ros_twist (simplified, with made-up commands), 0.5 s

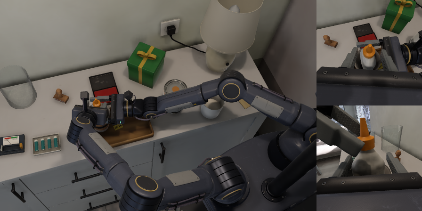R 526 470 135, 42 90 -6, 91 -42 0, 80. L 507 457 192, 65 -43 -63, -55 -84 0, 54. Camera -139 590 1311, 42 -26 -87, -45 -89 5

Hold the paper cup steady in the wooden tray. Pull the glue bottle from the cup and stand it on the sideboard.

right_twist: {linear: {x: 0.002, y: 0.004, z: -0.017}, angular: {x: 0.00, y: 0.00, z: -0.01}}
right_gripper: {position: 0.080}
left_twist: {linear: {x: 0.023, y: -0.014, z: -0.023}, angular: {x: 0.00, y: 0.00, z: 0.00}}
left_gripper: {position: 0.041}
